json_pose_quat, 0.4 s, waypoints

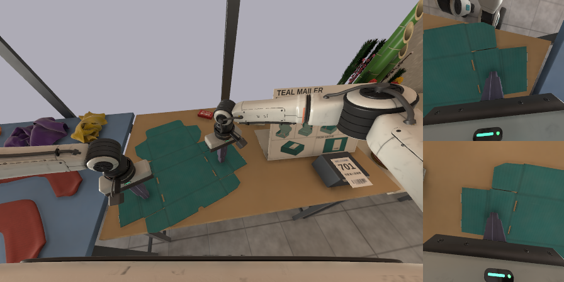R 485 -43 15, 1 0 -100, -47 88 -1, 0. L 331 245 15, 0 0 -100, -47 88 0, 0. Base. Head 0 50. Camera 146 -1 542, 64 0 -77, 0 -100 0
{"right": {"position": [0.485, -0.043, 0.015], "rotation": [0.003, -0.241, 0.971, -0.003], "gripper": 0.000}, "left": {"position": [0.331, 0.245, 0.015], "rotation": [0.002, -0.241, 0.971, 0.001], "gripper": 0.000}, "base": [0.000, 0.000, 0.000], "head": [0.001, 0.873]}

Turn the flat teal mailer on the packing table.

{"right": {"position": [0.459, -0.075, 0.009], "rotation": [0.001, -0.178, 0.984, 0.000]}, "left": {"position": [0.348, 0.230, 0.010], "rotation": [-0.003, -0.179, 0.984, 0.000]}, "base": [0.000, 0.000, -0.001], "head": [0.003, 0.872]}
